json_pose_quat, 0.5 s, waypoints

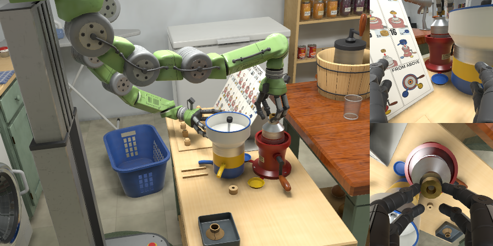R 643 -38 235, -5 -4 -100, 58 -82 0, 28, tips 19 -22 146, 18 22 146, -18 20 145, -18 -19 145. L 482 174 117, 76 -65 -8, -65 -76 -4, 126, tips 18 74 146, 18 -74 147, -18 -74 146, -18 74 147. Base. Camera 222 -1206 856, 8 88 -46, 99 -13 -7
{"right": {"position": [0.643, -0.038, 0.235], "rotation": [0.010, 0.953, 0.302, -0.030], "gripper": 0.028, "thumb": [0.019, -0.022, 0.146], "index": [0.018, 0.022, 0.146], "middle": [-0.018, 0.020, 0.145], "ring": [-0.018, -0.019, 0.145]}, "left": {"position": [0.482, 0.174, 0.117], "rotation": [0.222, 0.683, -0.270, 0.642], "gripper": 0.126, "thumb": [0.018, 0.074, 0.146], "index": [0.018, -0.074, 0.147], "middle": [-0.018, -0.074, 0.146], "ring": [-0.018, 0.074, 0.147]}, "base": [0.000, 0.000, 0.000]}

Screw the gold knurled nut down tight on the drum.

{"right": {"position": [0.643, -0.039, 0.235], "rotation": [0.010, 0.952, 0.303, -0.030], "gripper": 0.009, "thumb": [0.018, 0.011, 0.130], "index": [0.018, -0.023, 0.121], "middle": [-0.018, -0.020, 0.124], "ring": [-0.018, 0.020, 0.125]}, "left": {"position": [0.438, 0.093, 0.101], "rotation": [0.331, 0.646, -0.369, 0.581], "index": [0.018, -0.074, 0.146], "ring": [-0.018, 0.074, 0.146]}}
